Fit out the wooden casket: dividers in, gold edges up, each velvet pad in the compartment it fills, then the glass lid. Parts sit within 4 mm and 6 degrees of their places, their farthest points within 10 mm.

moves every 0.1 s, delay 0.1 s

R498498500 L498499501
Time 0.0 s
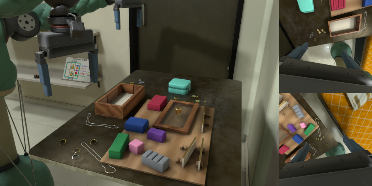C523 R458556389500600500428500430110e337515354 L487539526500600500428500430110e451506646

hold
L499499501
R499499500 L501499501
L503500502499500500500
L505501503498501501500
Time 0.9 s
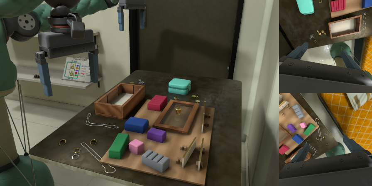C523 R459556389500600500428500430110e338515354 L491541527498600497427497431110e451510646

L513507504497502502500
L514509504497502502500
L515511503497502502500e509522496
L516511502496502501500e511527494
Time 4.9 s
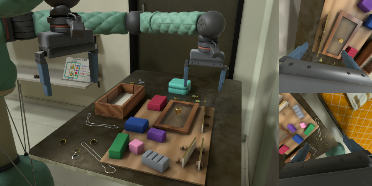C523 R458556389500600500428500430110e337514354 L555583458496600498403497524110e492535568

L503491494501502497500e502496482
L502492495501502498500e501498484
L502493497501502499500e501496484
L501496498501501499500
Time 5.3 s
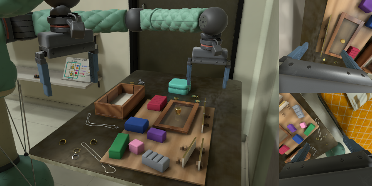C523 R459555389500600500428500430110e337514354 L557580455499600499404499527110e492532565

hold
hold
hold
hold
hold
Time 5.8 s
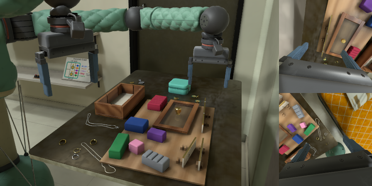C523 R458556389500600500428500430110e337515354 L557580455500600500404500528110e492531564

L497497500
L497496500
hold
L498497500
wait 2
R488498495 L498505501500500499460
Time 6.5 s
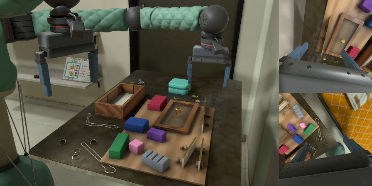C523 R458556389500600500428500430110e337515354 L557579455500600500404500528110e492531564

R476498490 L499513501500500499460
R461498482 L499524500500500500460
R450499477e458507478 L499531500500500500460
R444499473e451507477 L498533501500500500460
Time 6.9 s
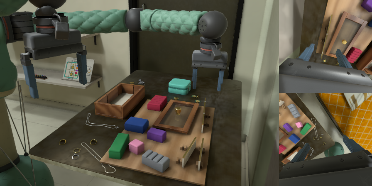C523 R450555385500600500428500430110e329516349 L557585455500600500404500528070e492533565

R446498476e454506481 L498525500499500500460
R456499481500500500500e465506487 L499518501499500500472
R469499487 L500510501
R484499493 L500504501
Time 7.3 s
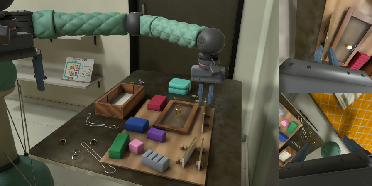C523 R428556375501600500428500430110e307517340 L557597455500600500404500528020e492538565

hold
hold
hold
hold
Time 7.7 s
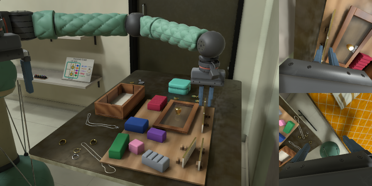C523 R424556374500600500428500430110e303517339 L557599455500600499404500528020e492539565

hold
R498497500
R497497500 L499497500
hold
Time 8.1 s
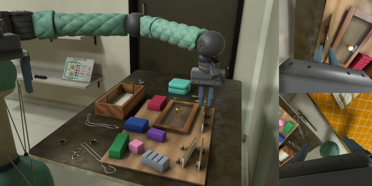C523 R424555373500600500428500430110e303517339 L557599455500600499404500528020e492539565

hold
hold
L498503500
L498509500501500499500
L499513500
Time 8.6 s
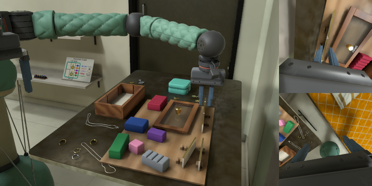C523 R424555373500600500428500430110e303517339 L557600455500600500404500528020e492539565

L499513499
L499511500
L498507500
L498502500
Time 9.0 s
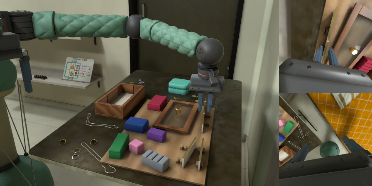C523 R424555373500600500428500430110e303517339 L557605455501600500404500528020e492541565

hold
hold
L499498500500500500480
hold
hold
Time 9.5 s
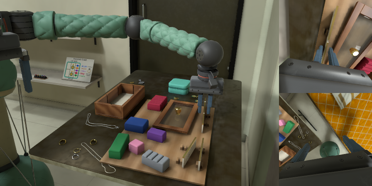C523 R424555373500600500428500430110e303517339 L557606455501600500404500528018e492542565

hold
hold
hold
hold
hold
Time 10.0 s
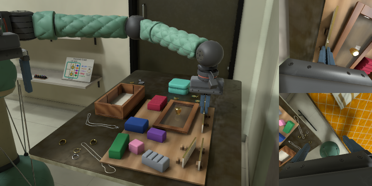C523 R424555373500600500428500430110e303517339 L557606455501600500404500528003e492542565

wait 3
L499498500
hold
hold
L499489500
L498479501
L493466502e501489496
R498498501 L486461505e500486501
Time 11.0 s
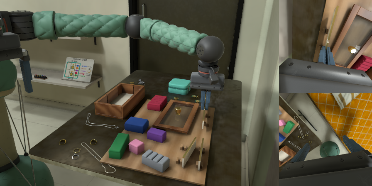C523 R424555373500600500428500430110e303517339 L556601455501600500404501528003e492541565

L473464511500501500500
L460474518500502501500
L451485521500502501500
L448494522500502501500e494500530
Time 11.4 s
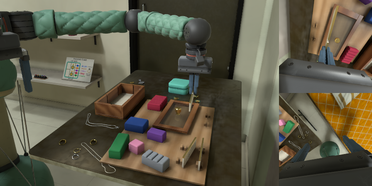C523 R424555374500600500428500430110e303517339 L544588461501600500404501530003e491535575

L447499522
L447500522500502501500
L446499522
L446499522500502501500
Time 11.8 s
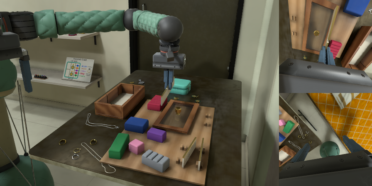C523 R424555374500600500428500430110e303517339 L522588470501600500405501532003e487535591

L445499523e491500525
L446500522501502501500
L447500522
L448502522500502501500
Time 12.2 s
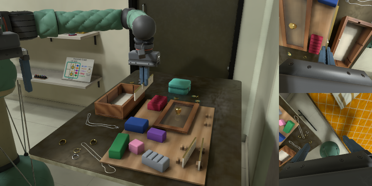C523 R424555374500600500428500430110e303517339 L497588481501600500406501535003e482536607

L454505519
L461509516500501500500
L476510510
L489509504
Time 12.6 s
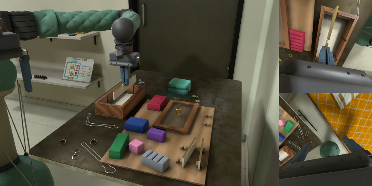C523 R424555374500600500428500430110e303517339 L482591488501600500407501536003e479537613

L496506501
hold
hold
hold
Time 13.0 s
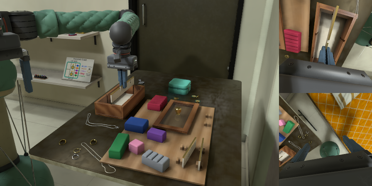C523 R424555374500600500428500430110e303517339 L481594488501600500407501536003e478538614

hold
L499499500501500500500
L499500500
L499502499
L499503500
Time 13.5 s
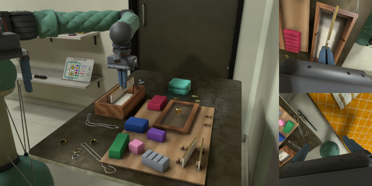C523 R424555374500600500428500430110e303517339 L481594488500600501407500536003e478538614

L498504500
L498504500
L499504500
L499503500
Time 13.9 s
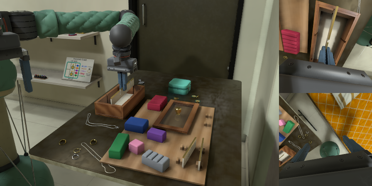C523 R424555374500600500428500430110e303517339 L481597488500600501407500536003e478539614

L499504500
L499504500e503499495
L499504500
L499503500
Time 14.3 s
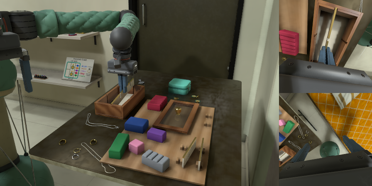C523 R424555374500600500428500430110e303517339 L481599488500600501407500536003e478539614

L498504500
L499504500
L499504500
L499504500
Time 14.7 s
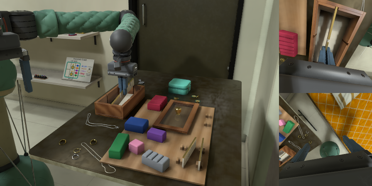C523 R424555374500600500428500430110e303517339 L481602488500600501407500536003e478539614

L498504500
L498504501
L499504501
L499498500500500500500
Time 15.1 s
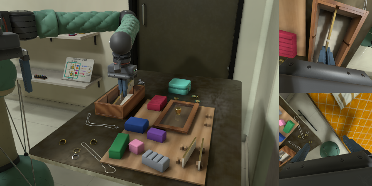C523 R424555374500600500428500430110e303517339 L481603488501600501407500536003e478539613

hold
hold
hold
hold
hold
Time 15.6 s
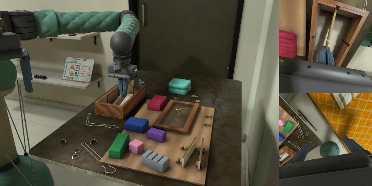C523 R424555374500600500428500430110e303517339 L481603488501600501407500536003e478540613

hold
L499497500498500501500
L499496499496500502500
L499497501496500502500
L500498503496500501500
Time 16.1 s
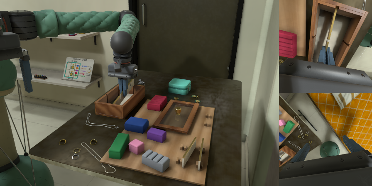C523 R424555374500600500428500430110e303517339 L481602488499600499407500536003e478540615

L500498505496500501500
L500499506496500501500
L500500504496500501500
L499502501495500502500
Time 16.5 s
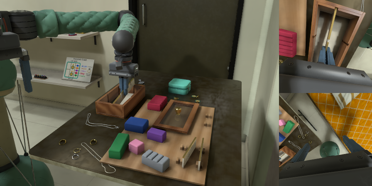C523 R424555374500600500428500430110e303517339 L481602490498600495407500536003e476540619

L499504499495500502500
L499498500501500499500
hold
hold
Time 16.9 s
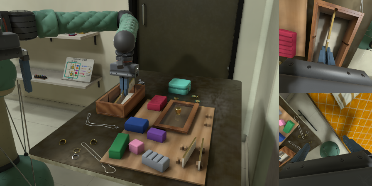C523 R424555374500600500428500430110e303517339 L482603490497600492407500536004e475540620

hold
hold
hold
hold
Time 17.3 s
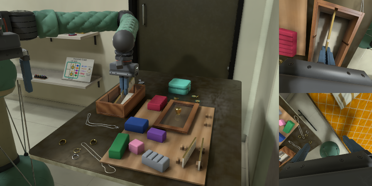C523 R424555374500600500428500430110e303517339 L482602490498600494407501536003e475540619

L499497499498500501500
L498497499497500501500
L498497499497500501500
L498499499497500501500
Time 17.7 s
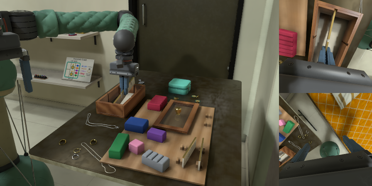C523 R424555374500600500428500430110e303517339 L481602490497600491407500536003e475540620

L498501499496500502500
L498503499496500502500
L499498500500500500500
hold
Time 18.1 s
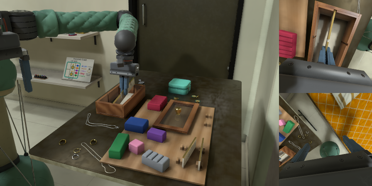C523 R424555374500600500428500430110e303517339 L481602489495599488407500536003e474540622

hold
hold
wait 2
L498496500498500500500
L498495500498500501500
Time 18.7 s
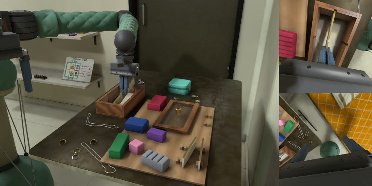C523 R424555374500600500428500430110e303517339 L481602489495599488407500536003e474540622

L499494500497500501500
L499493499497500501500
L498492499496500502500
L498492499495500502500
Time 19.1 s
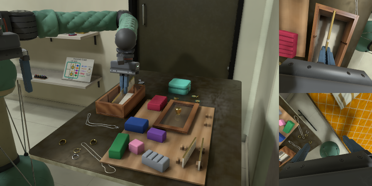C523 R424555374500600500428500430110e303517339 L481600489494598484407500536003e472540624

L499493499494500502500
L499494500495500502500
L499494500496500501500
L498495500496500501500
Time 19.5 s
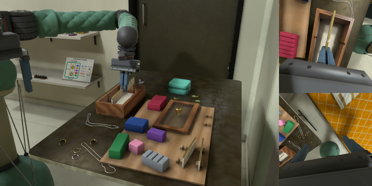C523 R424555374500600500428500430110e303517339 L481598489491597477407500536003e471539627

L498496500
L499497500498500501500
hold
hold
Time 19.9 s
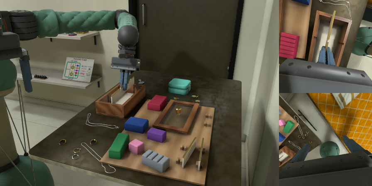C523 R424555374500600500428500430110e303517339 L481597489489596473407500536003e469539629

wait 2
L499498500
L499499500
L499501500
L499502500499500500500
L499503500
